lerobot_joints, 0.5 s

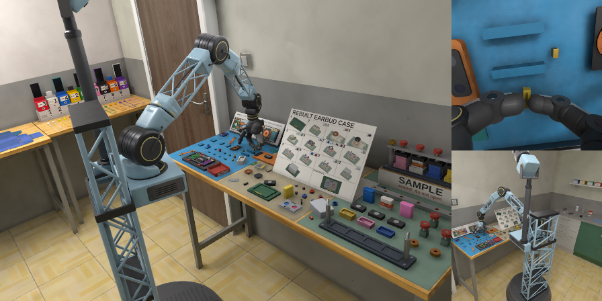R joints -19 52 12 90 -12 38 -58, 716 352 13, 0 4 -100, -8 100 4, 2, tips 0 -14 158, 30 115 164, 0 11 161, -30 115 164. Torso joints 555. Camera -138 -1312 851, 34 85 -41, 90 -42 -12
{"j1.pos": -19.4, "j2.pos": 51.9, "j3.pos": 11.9, "j4.pos": 90.0, "j5.pos": -12.1, "j6.pos": 38.3, "j7.pos": -58.2, "grip.pos": 1, "thumb_x.pos": 0.0, "thumb_y.pos": -13.7, "thumb_z.pos": 158.0, "index_x.pos": 30.3, "index_y.pos": 115.5, "index_z.pos": 164.0, "middle_x.pos": 0.0, "middle_y.pos": 11.2, "middle_z.pos": 160.8, "ring_x.pos": -30.3, "ring_y.pos": 115.5, "ring_z.pos": 164.0, "t1.pos": 555.1}

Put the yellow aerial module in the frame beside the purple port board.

{"j1.pos": -15.8, "j2.pos": 44.7, "j3.pos": 19.1, "j4.pos": 98.5, "j5.pos": -17.0, "j6.pos": 39.6, "j7.pos": -73.9, "grip.pos": 0, "thumb_x.pos": 0.0, "thumb_y.pos": -12.9, "thumb_z.pos": 157.2, "index_x.pos": 30.3, "index_y.pos": 115.4, "index_z.pos": 164.0, "middle_x.pos": 0.0, "middle_y.pos": 8.7, "middle_z.pos": 159.7, "ring_x.pos": -30.3, "ring_y.pos": 115.4, "ring_z.pos": 164.0, "t1.pos": 555.0}
